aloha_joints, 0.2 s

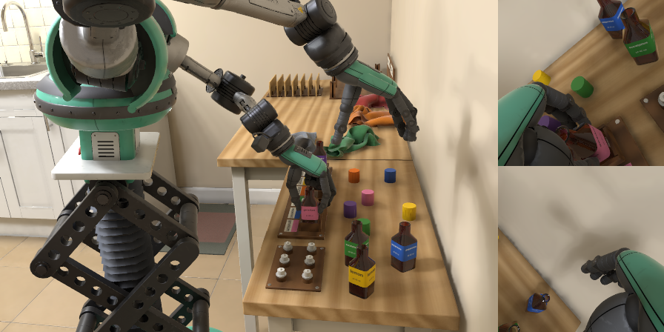R joints -10 115 16 127 77 -49 57, 467 -278 266, 0 0 -100, 100 0 0, 96, tips 15 -12 123, 21 106 124, 4 106 125, -13 107 122, -28 104 102. L joints 57 15 -84 107 17 -83 71, 395 -105 61, 0 0 -100, -95 30 0, 29, tips 15 -24 124, 23 -68 125, 5 -69 125, -10 -43 56, -22 -42 50. Torso joints 263. Camera 199 -1050 524, 7 93 -35, 99 -10 -7
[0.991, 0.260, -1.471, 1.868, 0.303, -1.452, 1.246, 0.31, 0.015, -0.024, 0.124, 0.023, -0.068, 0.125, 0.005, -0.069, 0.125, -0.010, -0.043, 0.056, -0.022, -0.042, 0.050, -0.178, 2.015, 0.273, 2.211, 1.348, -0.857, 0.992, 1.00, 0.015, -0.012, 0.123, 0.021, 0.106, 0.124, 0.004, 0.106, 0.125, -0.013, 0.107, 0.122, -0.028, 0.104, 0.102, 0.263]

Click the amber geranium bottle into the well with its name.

[0.974, 0.259, -1.484, 1.841, 0.287, -1.425, 1.249, 0.15, 0.018, -0.058, 0.111, 0.021, -0.050, 0.119, 0.005, -0.052, 0.118, -0.010, -0.043, 0.056, -0.022, -0.041, 0.051, -0.187, 2.019, 0.277, 2.204, 1.351, -0.852, 0.989, 1.00, 0.015, -0.012, 0.123, 0.021, 0.106, 0.124, 0.004, 0.106, 0.125, -0.013, 0.107, 0.122, -0.028, 0.104, 0.102, 0.263]
